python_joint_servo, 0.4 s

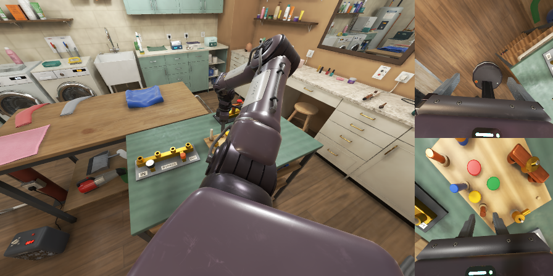R joints 15 116 -63 78 -48 33 61, 209 -719 91, 0 1 -100, -20 98 1, 40. L joints 144 20 -123 96 -75 49 158, 470 101 334, 0 0 -100, 0 -100 0, 110. Torso joints 739. Base. Head -70 44. Camera 82 -81 615, 24 -68 -69, -94 -34 0
right.servo_j([0.267, 2.020, -1.101, 1.367, -0.846, 0.577, 1.073])
right.gripper.move(0.040)
left.servo_j([2.522, 0.346, -2.152, 1.684, -1.302, 0.849, 2.758])
left.gripper.move(0.110)
torso.move(0.739)
base.move(0.000, 0.000, 0.000)
head.move(-1.228, 0.761)

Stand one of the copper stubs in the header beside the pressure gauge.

right.servo_j([0.259, 1.957, -1.117, 1.330, -0.816, 0.547, 1.076])
left.servo_j([2.522, 0.345, -2.151, 1.684, -1.302, 0.849, 2.759])
